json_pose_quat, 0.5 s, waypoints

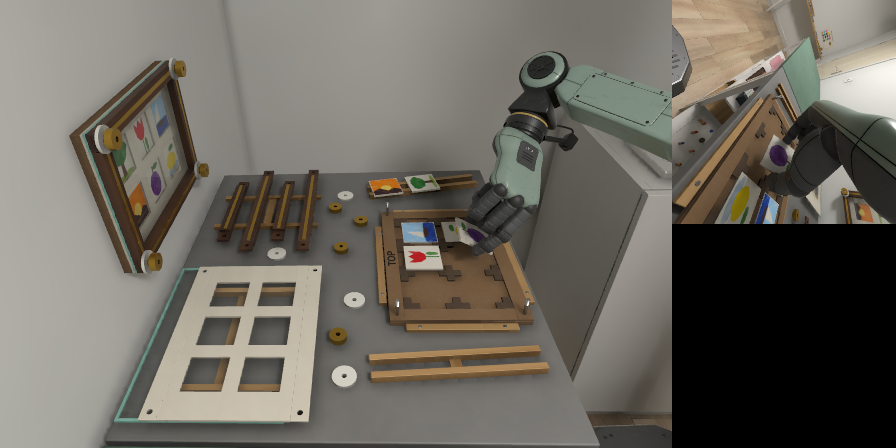R 428 -242 842, 53 -2 -85, 8 100 3, 36, tips 19 18 148, 19 93 150, 8 53 81, -14 50 71. Base. Camera 644 369 1306, 1 -81 -58, -100 1 -4
{"arm": {"position": [0.428, -0.242, 0.842], "rotation": [0.274, 0.041, 0.961, 0.002], "gripper": 0.036, "thumb": [0.019, 0.018, 0.148], "index": [0.019, 0.093, 0.150], "middle": [0.008, 0.053, 0.081], "ring": [-0.014, 0.050, 0.071]}, "base": [0.000, 0.000, 0.000]}

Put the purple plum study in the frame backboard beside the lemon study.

{"arm": {"position": [0.427, -0.240, 0.837], "rotation": [0.276, 0.028, 0.961, 0.011], "gripper": 0.021, "thumb": [0.020, 0.022, 0.148], "index": [0.020, 0.089, 0.149], "ring": [-0.014, 0.050, 0.072]}}
